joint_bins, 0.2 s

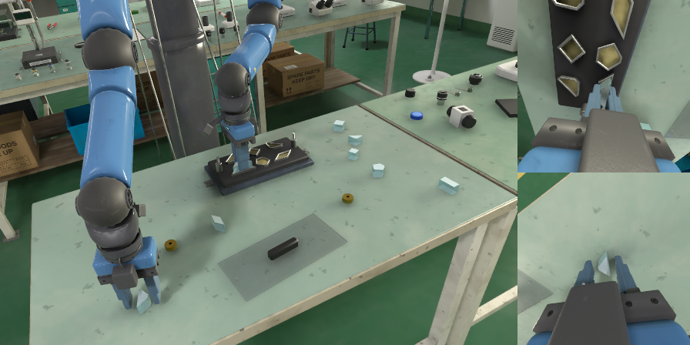R joints 28 28 45 0 -73 0, 513 -449 25, 0 0 -100, -47 -88 0, 41. L joints -52 4 84 0 -88 131, 315 -84 55, -1 0 -100, 98 -19 0, 15. Torso joints 819. Base. Camera 1024 -517 596, -68 46 -57, 60 79 -7

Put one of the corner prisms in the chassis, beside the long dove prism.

128 130 123 128 131 128 2 128 128 126 128 129 128 1 128 128 128 128
